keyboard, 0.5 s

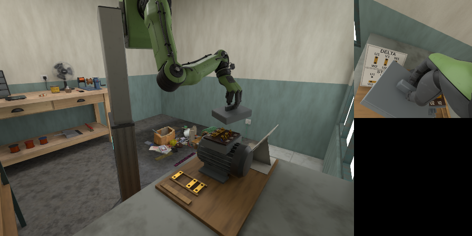R 251 191 729, 2 99 11, 39 9 -92, 9, tips 15 33 124, 23 57 125, 7 57 125, -10 43 56. Base. Camera 469, 0 32 95, 100 1 0

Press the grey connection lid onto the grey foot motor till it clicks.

> a37 r9 s82 k13 q14 l1 x9
